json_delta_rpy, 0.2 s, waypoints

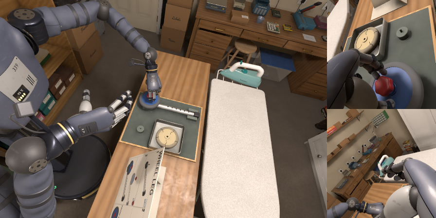R 439 -59 491, -2 96 -27, 100 4 7, 96, tips 15 -12 123, 21 106 124, 4 106 125, -13 107 122, -28 104 102. L 540 253 108, -1 0 -100, -35 94 1, 45, tips 15 -17 124, 24 -76 125, 6 -76 125, -10 -41 65, -22 -40 58. Camera 576 -346 888, 5 55 -83, 99 8 11

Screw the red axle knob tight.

{"right": {"position": {"x": 1.0, "y": -1.0, "z": 0.1}}, "left": {"position": {"x": -0.4, "y": -1.1, "z": -0.4}, "rotation": {"roll": 0.0, "pitch": -0.5, "yaw": 24.9}, "thumb": {"thumb_x": 0.1, "thumb_y": 0.5, "thumb_z": 0.0}, "index": {"index_x": 0.0, "index_y": 0.1, "index_z": 0.0}, "middle": {"middle_x": 0.0, "middle_y": -0.1, "middle_z": 0.0}, "ring": {"ring_x": 0.0, "ring_y": -0.1, "ring_z": -0.4}, "little": {"little_x": 0.7, "little_y": 0.5, "little_z": 1.2}}}
